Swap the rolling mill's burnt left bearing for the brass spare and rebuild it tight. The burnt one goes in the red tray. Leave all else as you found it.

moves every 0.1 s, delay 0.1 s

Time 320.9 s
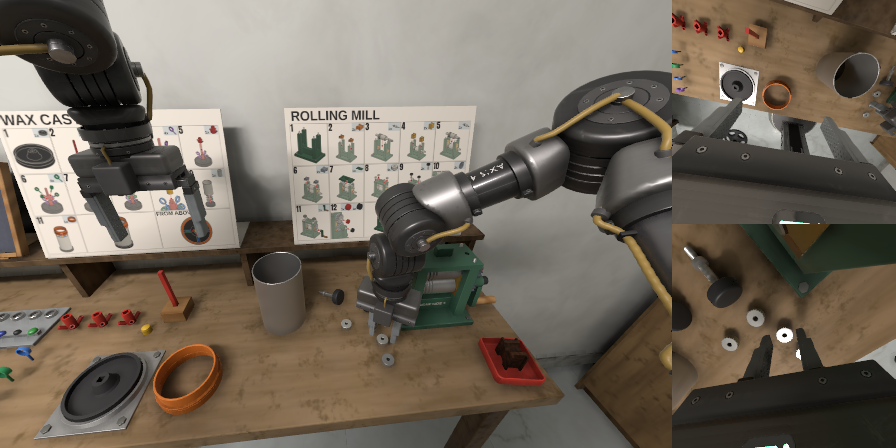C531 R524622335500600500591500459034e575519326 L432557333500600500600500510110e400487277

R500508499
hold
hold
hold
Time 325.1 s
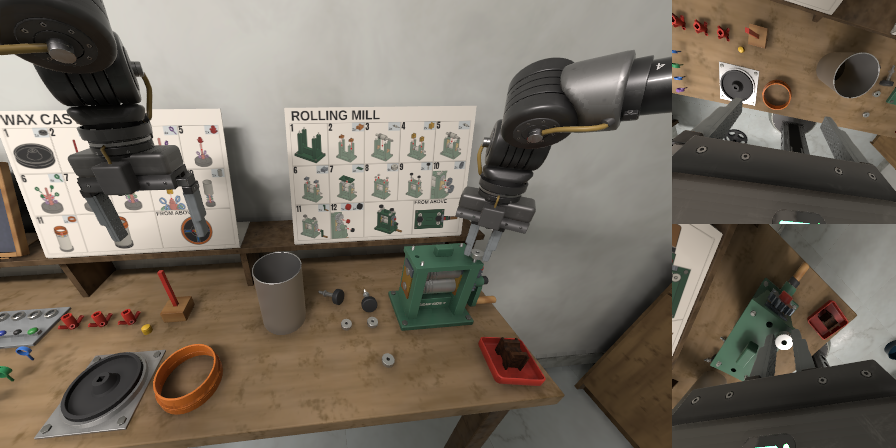C531 R570582353500600500584500446022e604498300 L432557333500600500600500510110e400487277

hold
hold
hold
R500501500500525500500
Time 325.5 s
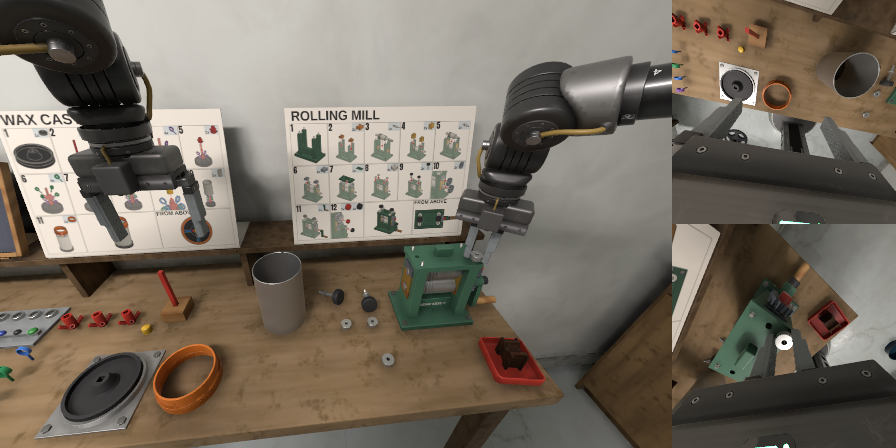C531 R570583353500600500584500446022e604499301 L432557333500600500600500510110e400487277

R499502499500550500500
R499502499500565500500
R499501499500567500500e506508504
R499501500500567501500
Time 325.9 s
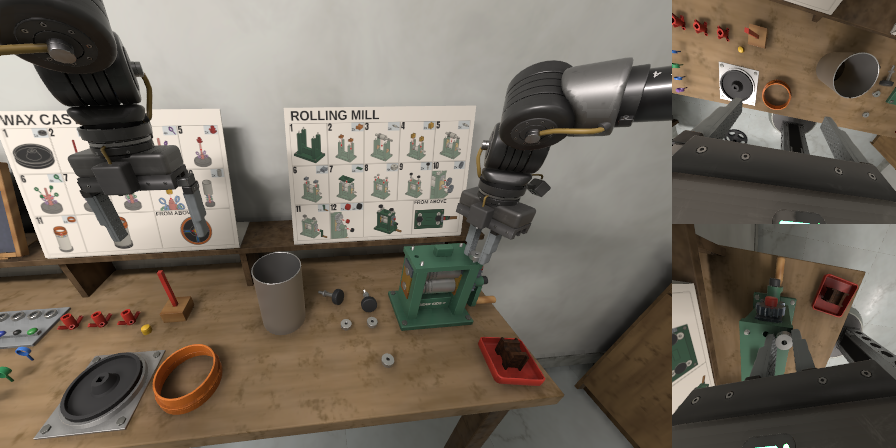C531 R570583352500600500536500407022e606501302 L432557333500600500600500510110e400487277

R499502500500568500500
R499502500500568500500e504508504
R499502501501567500500e501502500
R499502501501567500500e500499499
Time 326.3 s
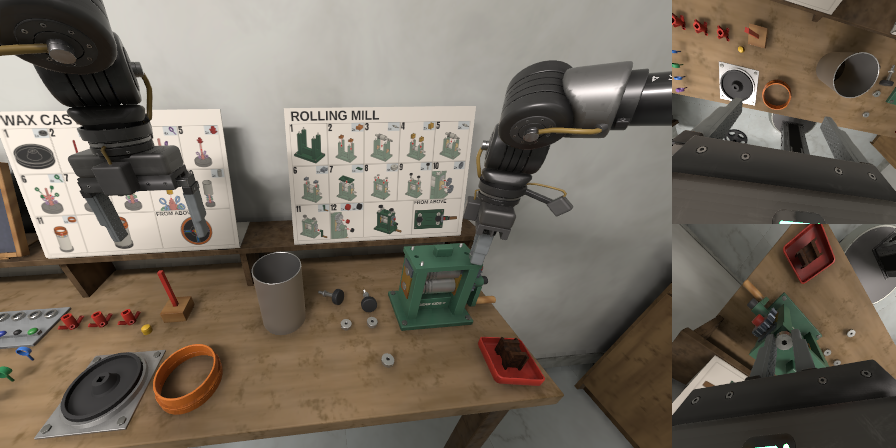C531 R570583352500600500449500414022e608505304 L432557333500600500600500510110e400487277

R499502501501567500500
R499502501500568500500e501502501
R499501501500568500500e499499500
R500501502500567500500
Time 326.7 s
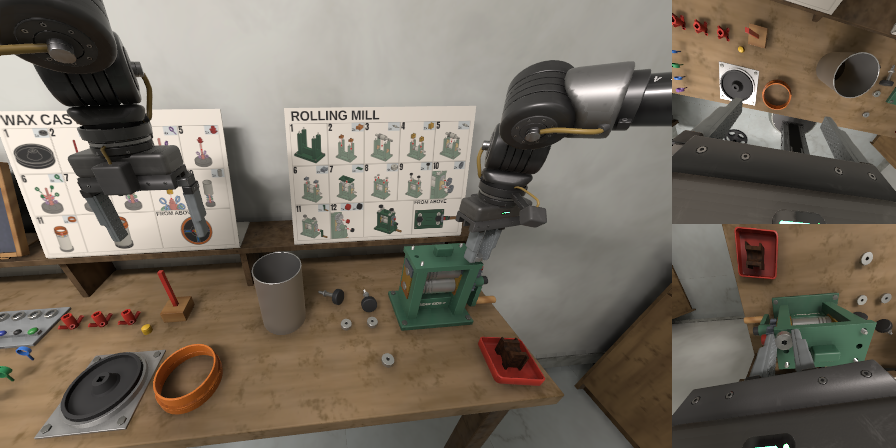C531 R570583352500600500400500498022e608504304 L432557333500600500600500510110e400487277

R500502502500567500500e500500500
R500502502500567500500e499499499
R500502502500567499500
R501502501500568499500e500501501
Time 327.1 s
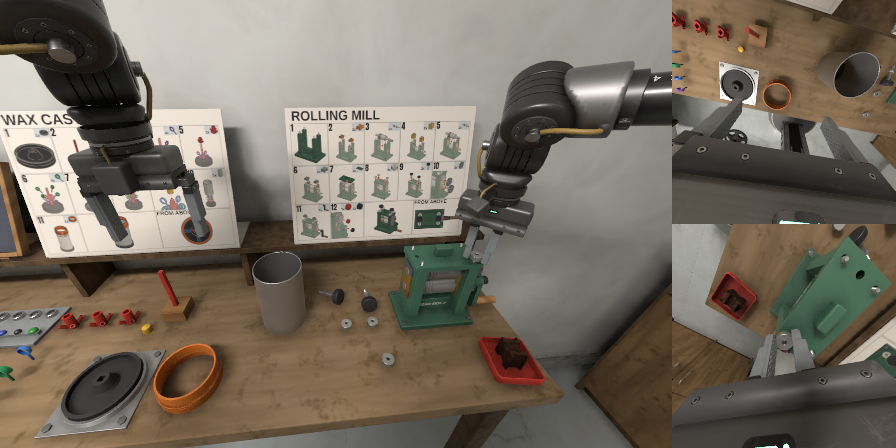C531 R570583352500600500427500569022e608504304 L432557333500600500600500510110e401487278

R501501501500568500500e500499499
R501501501500567500500
R501502501500567500500e499499500
R501501501500568500500e499498500
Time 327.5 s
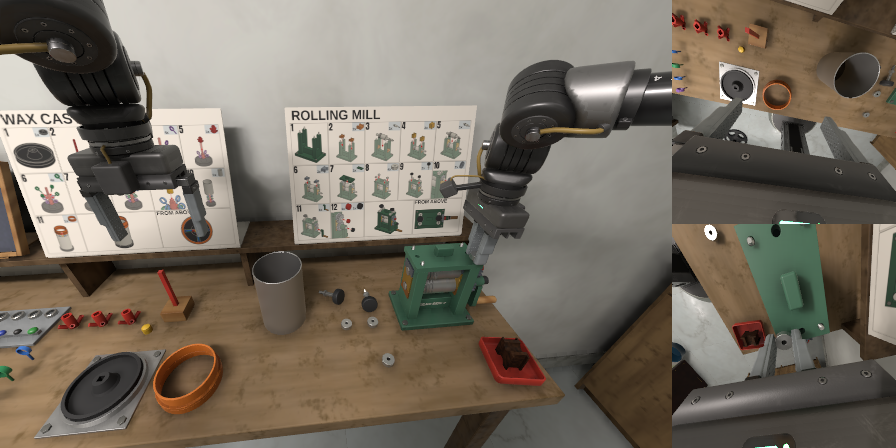C531 R570583352500600500509500600022e608505304 L432557333500600500600500510110e401487277

R501502500500567499500
R501502500500567500500e501502501
R501502500500567500500e499499499
R501501499500567500500
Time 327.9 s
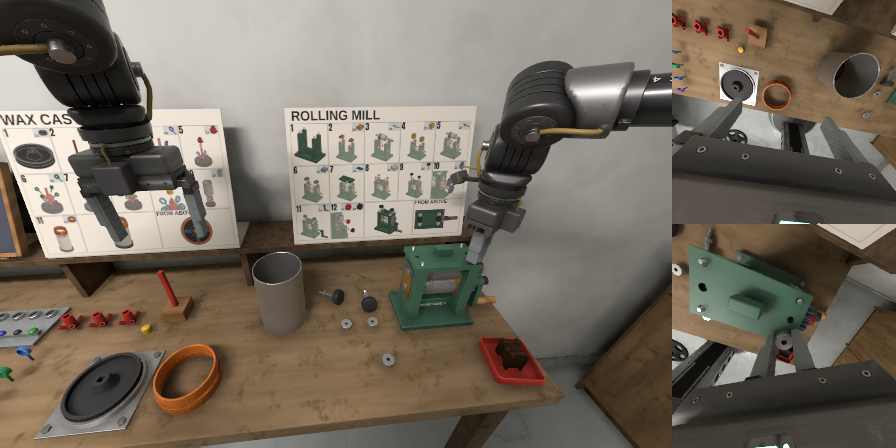C531 R570583352500600500584500555022e608505304 L432557333500600500600500510110e400487277

R501501499500563500500
R500501499499542500500
R500501499499519500500
hold
